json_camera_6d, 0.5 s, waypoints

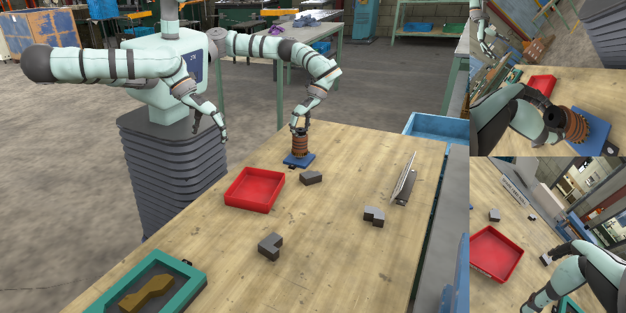R -67 -57 871, 6 87 49, 83 23 -52, 81, tips 13 -10 103, 18 89 104, 3 90 105. L 219 -87 1115, 6 87 48, 82 -32 48, 39, tips 13 -13 105, 18 -64 105, 3 -65 106. Base. Camera 594, -6 -87 -48
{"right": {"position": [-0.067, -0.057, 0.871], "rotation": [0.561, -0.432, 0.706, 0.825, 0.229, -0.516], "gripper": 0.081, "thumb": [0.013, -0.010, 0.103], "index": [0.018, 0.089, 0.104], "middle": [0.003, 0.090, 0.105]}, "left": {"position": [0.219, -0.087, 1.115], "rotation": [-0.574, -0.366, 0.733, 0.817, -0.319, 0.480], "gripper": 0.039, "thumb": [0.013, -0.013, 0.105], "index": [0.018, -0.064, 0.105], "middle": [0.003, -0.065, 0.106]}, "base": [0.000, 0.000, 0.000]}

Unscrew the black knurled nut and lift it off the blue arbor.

{"right": {"position": [-0.067, -0.058, 0.871], "rotation": [0.561, -0.433, 0.706, 0.826, 0.229, -0.516], "gripper": 0.081, "thumb": [0.013, -0.010, 0.103], "index": [0.018, 0.089, 0.104], "middle": [0.003, 0.090, 0.105]}, "left": {"position": [0.220, -0.087, 1.116], "rotation": [-0.836, -0.221, 0.502, 0.544, -0.440, 0.714], "gripper": 0.018, "thumb": [0.013, -0.025, 0.103], "index": [0.018, -0.055, 0.104], "middle": [0.003, -0.059, 0.104]}, "base": [0.000, 0.000, 0.000]}
